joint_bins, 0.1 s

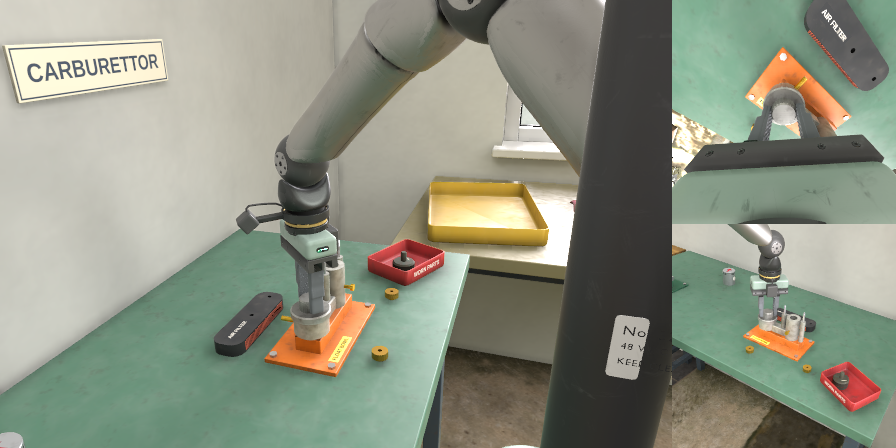R joints -64 37 -5 93 4 50 102, 314 489 94, 0 0 -100, 69 72 0, 34. Torso joints 486. Camera -312 202 482, 87 33 -36, 35 -94 -3

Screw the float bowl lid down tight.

121 129 118 127 136 129 164 56 128
